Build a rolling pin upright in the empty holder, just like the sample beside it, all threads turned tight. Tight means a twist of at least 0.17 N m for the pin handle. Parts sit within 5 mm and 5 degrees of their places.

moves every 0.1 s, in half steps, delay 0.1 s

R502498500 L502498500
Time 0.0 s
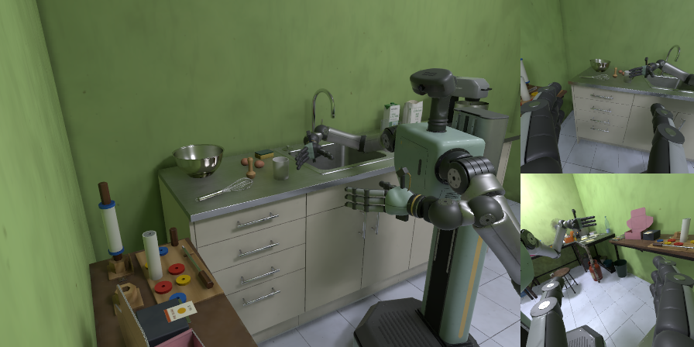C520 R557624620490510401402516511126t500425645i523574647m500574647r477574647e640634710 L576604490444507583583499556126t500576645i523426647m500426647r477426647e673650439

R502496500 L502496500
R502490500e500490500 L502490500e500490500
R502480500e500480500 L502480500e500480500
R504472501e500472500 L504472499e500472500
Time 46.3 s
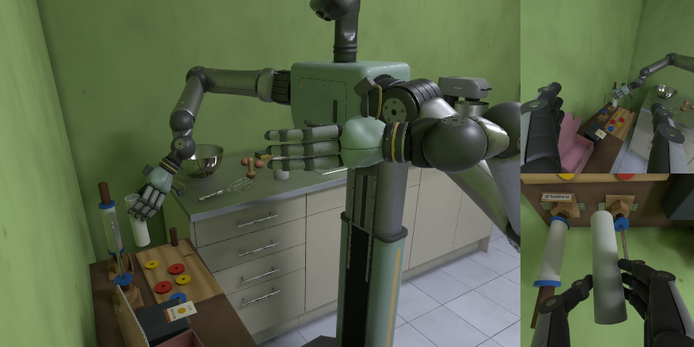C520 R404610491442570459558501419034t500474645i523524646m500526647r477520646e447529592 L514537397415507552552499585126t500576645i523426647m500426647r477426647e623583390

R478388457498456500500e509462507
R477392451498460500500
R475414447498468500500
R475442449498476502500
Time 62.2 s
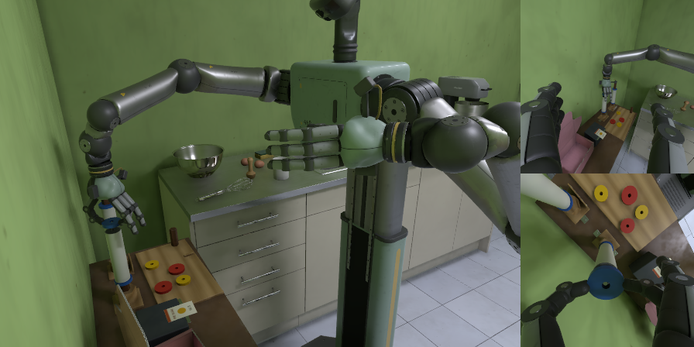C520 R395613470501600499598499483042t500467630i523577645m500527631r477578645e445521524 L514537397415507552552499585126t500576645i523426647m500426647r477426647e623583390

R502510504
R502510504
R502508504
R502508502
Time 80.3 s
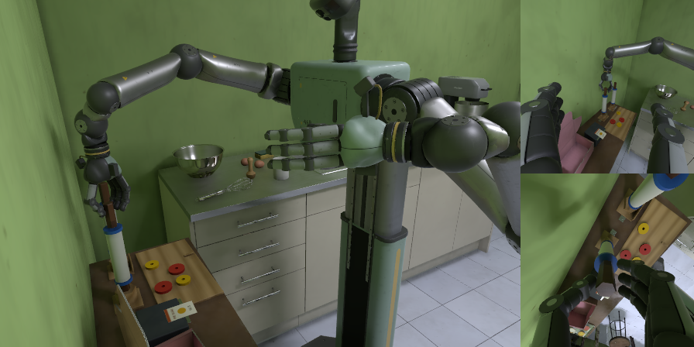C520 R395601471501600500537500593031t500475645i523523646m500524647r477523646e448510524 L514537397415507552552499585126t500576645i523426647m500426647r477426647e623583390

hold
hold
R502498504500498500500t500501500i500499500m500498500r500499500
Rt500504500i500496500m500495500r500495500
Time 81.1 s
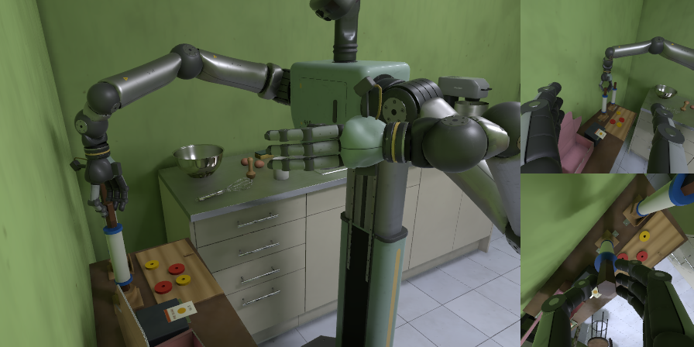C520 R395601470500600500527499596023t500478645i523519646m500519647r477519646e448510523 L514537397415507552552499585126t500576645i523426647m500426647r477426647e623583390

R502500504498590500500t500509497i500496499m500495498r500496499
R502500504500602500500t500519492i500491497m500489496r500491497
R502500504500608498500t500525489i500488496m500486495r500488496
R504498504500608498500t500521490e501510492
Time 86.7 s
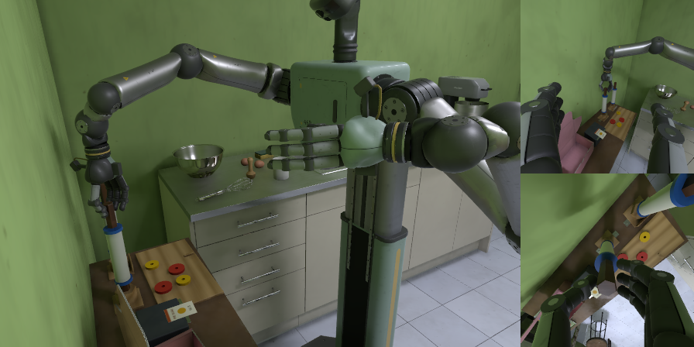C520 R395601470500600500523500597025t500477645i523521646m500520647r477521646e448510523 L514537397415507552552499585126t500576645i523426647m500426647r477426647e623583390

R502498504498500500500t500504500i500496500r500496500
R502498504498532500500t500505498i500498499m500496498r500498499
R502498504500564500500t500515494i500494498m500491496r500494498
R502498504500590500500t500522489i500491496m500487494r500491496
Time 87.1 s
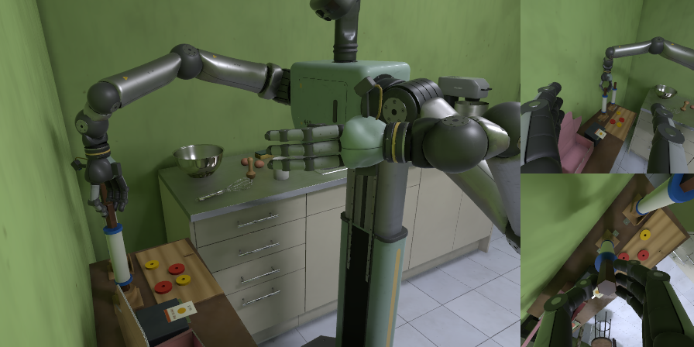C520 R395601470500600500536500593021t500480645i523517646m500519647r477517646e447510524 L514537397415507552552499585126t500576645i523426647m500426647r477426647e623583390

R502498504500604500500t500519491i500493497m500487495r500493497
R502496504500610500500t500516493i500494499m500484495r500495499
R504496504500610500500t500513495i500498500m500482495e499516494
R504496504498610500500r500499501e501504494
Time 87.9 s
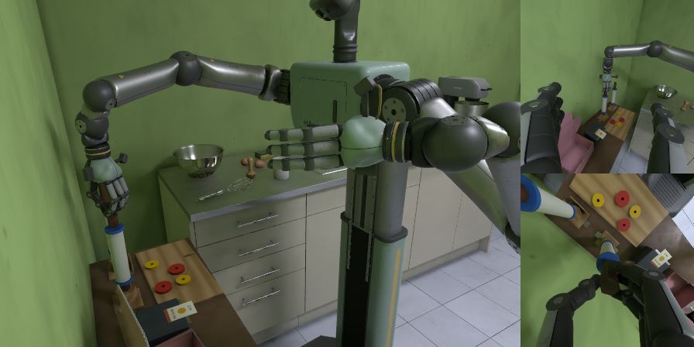C520 R395601470500600500592500462019t500484644i523510644m500521648r477509644e446515524 L514537397415507552552499585126t500576645i523426647m500426647r477426647e623583390

R502498504500610500500t500503499i500504501m500489497r500504501e503502492
R504498504500610500500t500502499i500504501m500491497r500504501e503502492
R502500504500610500500t500501499r500504501e503504492
R502498504500610500500t500501500i500503501m500492498r500503501e503504492
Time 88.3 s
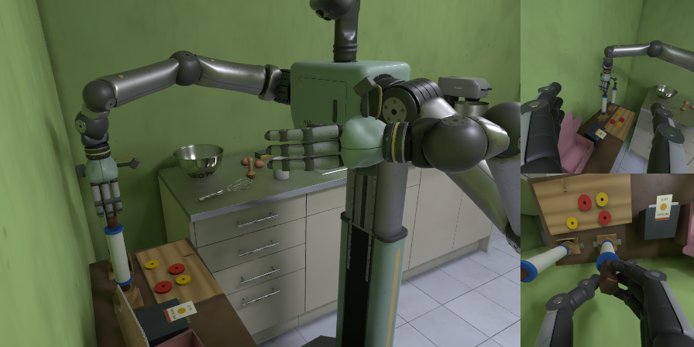C520 R395601470500600500534500406020t500482645i523514645m500520648r477513645e446515524 L514537397415507552552499585126t500576645i523426647m500426647r477426647e623583390

R502498504498612500500m500492498e501504492
R502498504498610500500t500505498i500500499m500491497r500499500e501506494
R504498504500610500500t500506498i500499500r500499500e503504492
R504500504500610500500e503502490
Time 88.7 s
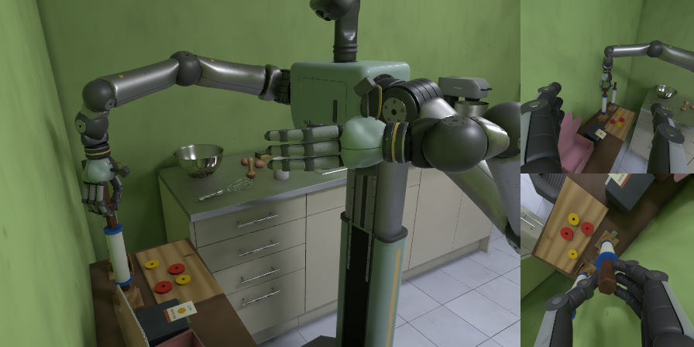C520 R395601470500600500453500411020t500481645i523515646m500519647r477515646e446515524 L514537397415507552552499585126t500576645i523426647m500426647r477426647e623583390

R502498504498610500500t500506498i500499500m500491497e501504492
R502498504498612500500e501506492
R502498504498604500500
R502498504500562500500m500492498
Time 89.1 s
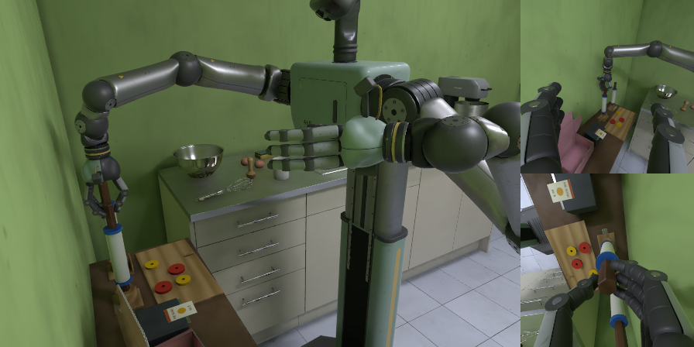C520 R395601470500600500403500474020t500481645i523514646m500519647r477514646e446515524 L514537397415507552552499585126t500576645i523426647m500426647r477426647e623583390

R502498504500522500500
R504498502500504500500
Rt500505498m500491497
R504498504500498500500t500504499m500493498
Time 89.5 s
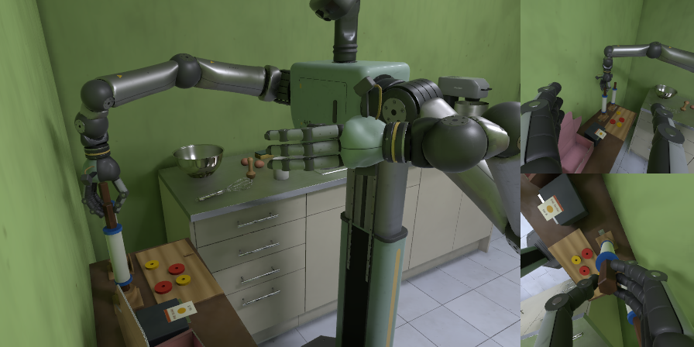C520 R395601470500600500400500493020t500481645i523514646m500519648r477514646e446517523 L514537397415507552552499585126t500576645i523426647m500426647r477426647e623583390

R502498504500484500500t500501500m500498500
R502498504500464500500t500499500m500501500
R504498502500432500500i500501500r500501500e507484495
R504500504500404500500t500499500i500502500m500501500r500502500
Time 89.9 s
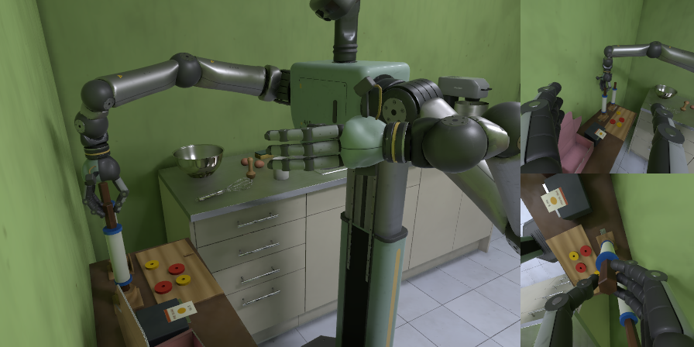C520 R395601470500600501404500473022t500481645i523514646m500520648r477514646e446516523 L514537397415507552552499585126t500576645i523426647m500426647r477426647e623583390

R503500506500392500500t500499500m500501500
R504500504500388500500t500497500i500504500m500503500r500504500
R502498504500386500500t500494500i500506501m500504499r500506501e505494494
R502498504500388500500i500506501m500503499r500506501
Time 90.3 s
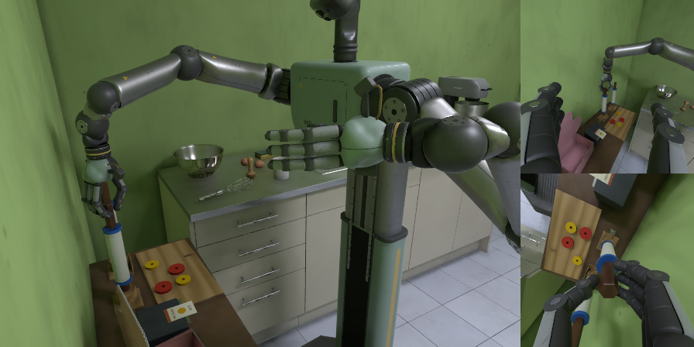C520 R395601470500600501453500412026t500479645i523517646m500523648r477517646e447511524 L514537397415507552552499585126t500576645i523426647m500426647r477426647e623583390

R502500504500388500500t500497500i500505501m500501499r500505501e503500494
R502498504500388500500m500499499r500503500e501506494
R502498504500388500500i500502500e501506494
R502498504500386500500e501506494
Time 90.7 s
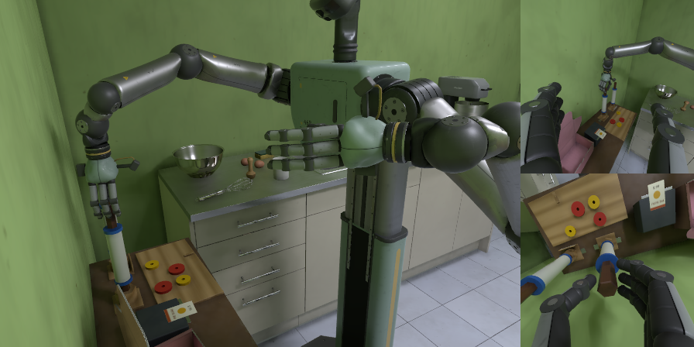C520 R395601470500600500534500406032t500475645i523522647m500524647r477523647e448510524 L514537397415507552552499585126t500576645i523426647m500426647r477426647e623583390

R502500504500386500500e501508494
R502500502500388500500e503504494
R502498502500386500500e503504494
R502496504500388500500e501506494
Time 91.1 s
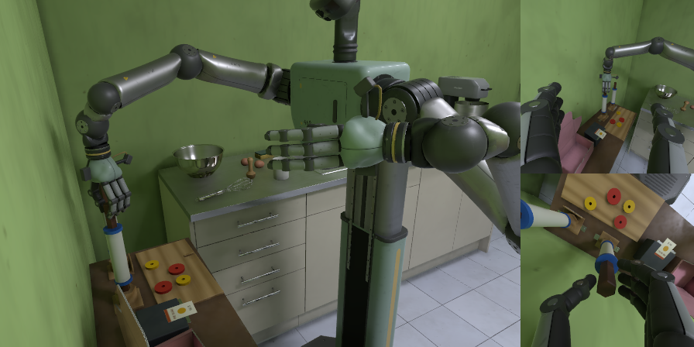C520 R395601470500600500593500464031t500475645i523523647m500524646r477523646e447511524 L514537397415507552552499585126t500576645i523426647m500426647r477426647e623583390

R502498504500388500500e501506494
R502500504500386500500e503502494
R502500504500386500500e503504494
R502498504500386502500e501506494
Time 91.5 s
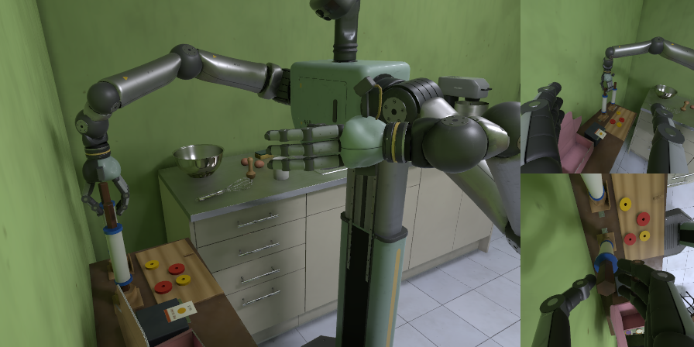C520 R395601470500600500589500546031t500475645i523523646m500524646r477523646e447511524 L514537397415507552552499585126t500576645i523426647m500426647r477426647e623583390

R502498502500388502500e501506494
R502498504500396500500
R502500504500434500500e501504492
hold
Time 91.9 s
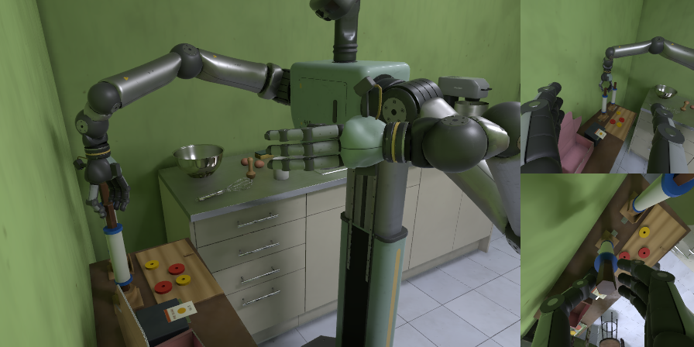C520 R395601470500600500531500595031t500475645i523523647m500524646r477523646e448510524 L514537397415507552552499585126t500576645i523426647m500426647r477426647e623583390

hold
R502498504
R502498504500498500500t500503499i500498500m500499500r500499500
R502498502500492500500t500506499i500495500m500495500r500495500
R502498502498486500500t500506500
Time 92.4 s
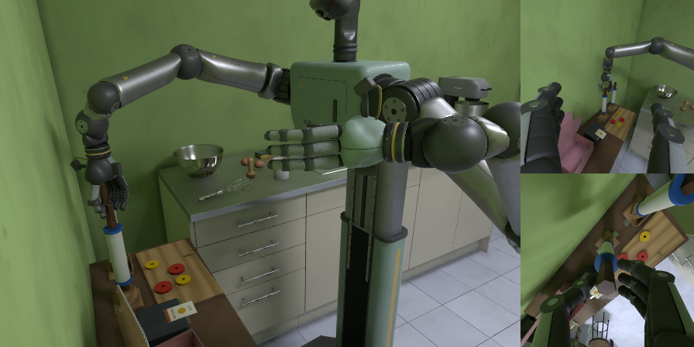C520 R395601470500600500526500596031t500475645i523523646m500524646r477523646e447511524 L514537397415507552552499585126t500576645i523426647m500426647r477426647e623583391

R502498504498488500500t500505500i500495500m500495500r500495500
R501498506500498500500t500501500i500499500m500499500r500499500
R502498504500530500500t500509497i500495499m500495499r500496499
R502500502500566500500t500518492i500491497m500490497r500491497
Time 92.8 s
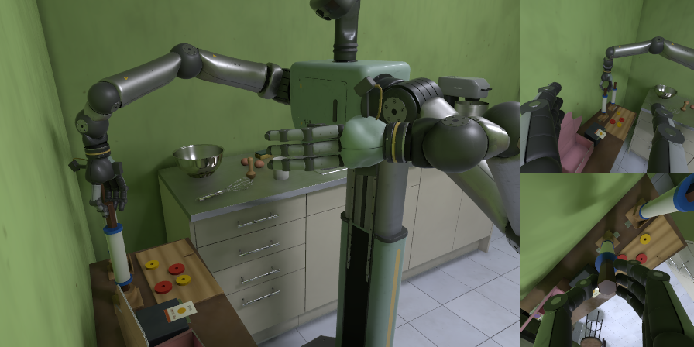C520 R395601470500600500520500598022t500480645i523518646m500520647r477518646e447510524 L514537397415507552552499585126t500576645i523426647m500426647r477426647e623583391

R502500502500592500500t500522490i500489496m500487496r500489496
R502498504500604500500t500517492i500493497r500493497
R502498504500608500500t500514494i500496499m500484495r500496499e499518494
R502498504498608500500t500510496i500500501m500487496r500500501
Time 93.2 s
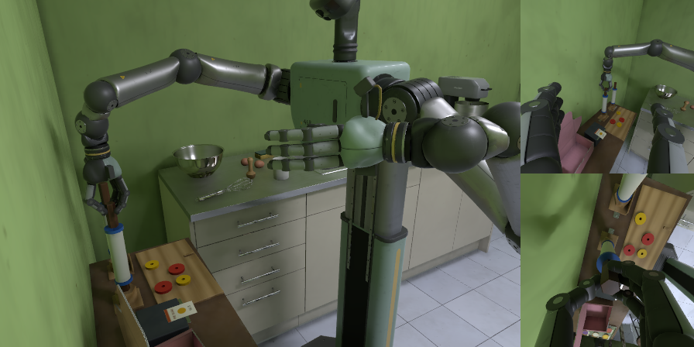C520 R395601470500600500574500568018t500486643i523509643m500522647r477509643e446514524 L514537397415507552552499585126t500576645i523426647m500426647r477426647e623583390

R504498504498612500500t500508497i500502501r500501501e501504494
R501498506500612500500t500506498i500503501m500489497r500502501e503502492
R504498504500610500500t500505498i500503501r500503501e503500490
R502498502500612500500t500504499i500503501m500491498r500503501e503504492
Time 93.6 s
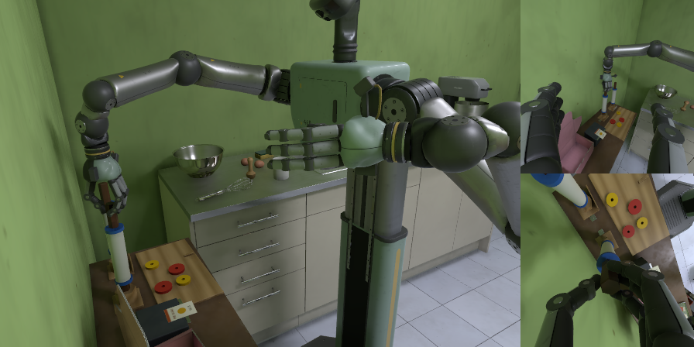C520 R395601470500600500600500493019t500485644i523509644m500522647r477509644e446515524 L514537397415507552552499585126t500576645i523426647m500426647r477426647e623583390

R502498504500612500500t500503499r500503501e503504492
R502498504500612500500t500503499i500502501m500490497e503504492
R502498504500610500500t500503499m500491498r500502501e503504494
R502498504498612500500m500491497e501504492
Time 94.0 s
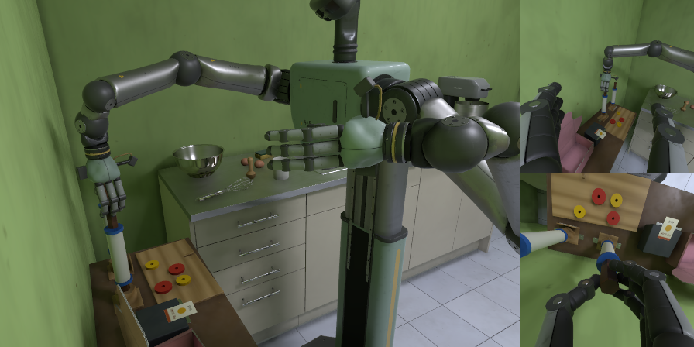C520 R395601470500600501562500421020t500483644i523512645m500521647r477512645e446515524 L514537397415507552552499585126t500576645i523426647m500426647r477426647e623583390

R504498504498612500500e501504494
R504498504500612500500i500501500e503502492
R502498504500610500500t500503499m500492498r500501500e503502490
R502498502498612500500e501504492
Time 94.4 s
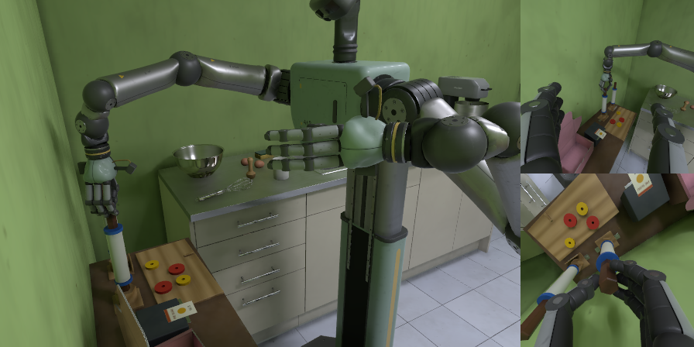C520 R395601470500600501484501401020t500482645i523513645m500520647r477513646e446515524 L514537397415507552552499585126t500576645i523426647m500426647r477426647e623583390

R502498502498612500500e501506492
R504498504500610500500t500505498e503504492
R504500504500610500500e503504492
R502498504498602500500m500492497r500499500
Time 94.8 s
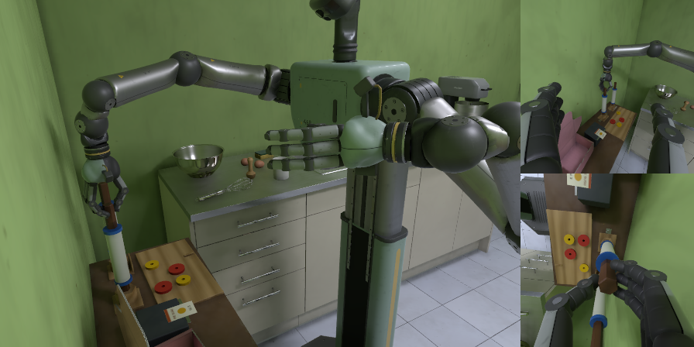C520 R395601470500600501416500446020t500482645i523513645m500520647r477514646e446515523 L514537397415507552552499585126t500576645i523426647m500426647r477426647e623583390

R502498504498564500500i500499500m500491497
R502498504500524500500t500506498
R502498504500504500500
hold
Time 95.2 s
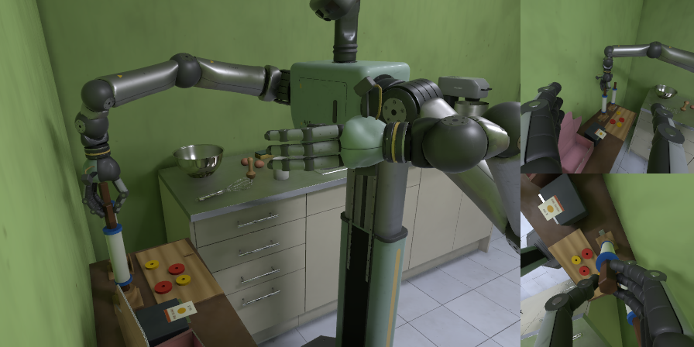C520 R395601470500600500400500492020t500482645i523513645m500520647r477513645e446517524 L514537397415507552552499585126t500576645i523426647m500426647r477426647e623583390

R504498504500498500500t500504499m500493498
R504498504500484500500t500501500m500498500
R502498504500464500500t500499500i500501500m500501500
R502498504500432500500r500501500e507486491
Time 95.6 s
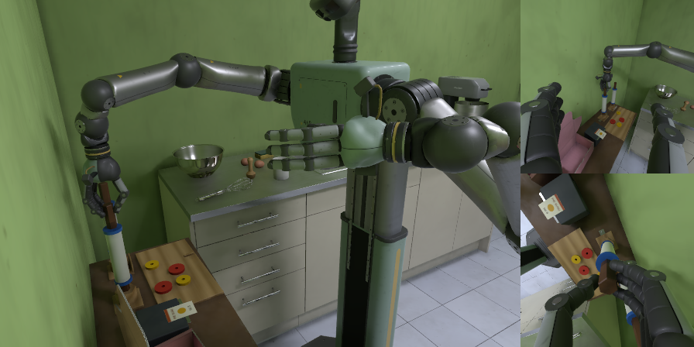C520 R395601470500600500401500488020t500482645i523513645m500520647r477513645e446516524 L514537397415507552552499585126t500576645i523426647m500426647r477426647e623583390

R504500504500404500500t500499500i500502500m500501500r500502500
R504498504500390500500t500499500i500502500
R502498504500388500500t500497500i500504500m500503500r500504500
R502498504500388500500t500494499i500507500m500505499r500507500e507490493
